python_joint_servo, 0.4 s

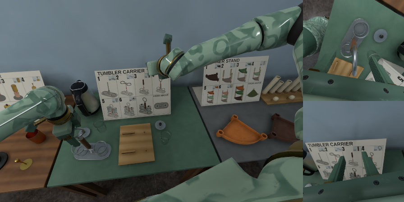R joints 113 48 -124 123 50 -76 -57, 548 -225 1142, 83 -4 -55, -5 -100 0, 40. L joints 67 34 -77 97 104 -110 2, 456 159 977, 0 1 -100, 100 -7 0, 80. Torso joints 429. Base. Camera 111 -30 1463, 61 -25 -75, -38 -92 0
right.servo_j([1.970, 0.839, -2.160, 2.147, 0.875, -1.334, -0.996])
right.gripper.move(0.040)
left.servo_j([1.173, 0.601, -1.345, 1.701, 1.811, -1.923, 0.033])
left.gripper.move(0.080)
torso.move(0.429)
base.move(0.000, 0.000, 0.000)

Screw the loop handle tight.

right.servo_j([1.971, 0.839, -2.159, 2.148, 0.876, -1.334, -0.997])
left.servo_j([1.219, 0.607, -1.407, 1.697, 1.820, -1.870, 0.913])
